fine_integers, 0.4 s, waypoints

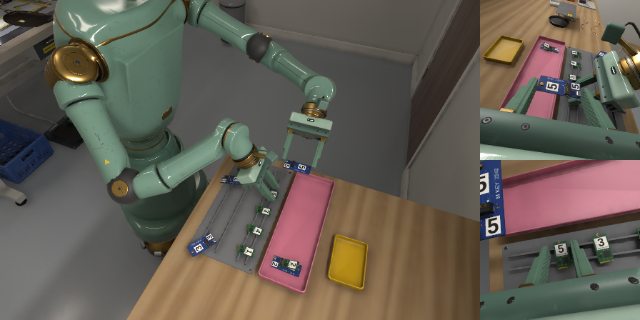R 630 -155 22, 57 7 -82, 11 -99 -1, 33. L 673 -92 111, 9 -88 -47, -99 -10 0, 69. Camera 785 -662 732, -30 60 -74, 89 45 0
62956,-15537,2210,-29540,-1607,-9264,3290,67273,-9215,11082,16533,-14939,9924,6905

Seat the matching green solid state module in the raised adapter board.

62925,-15588,2237,-29532,-1604,-9275,990,67273,-9207,11084,16532,-14939,9925,5705
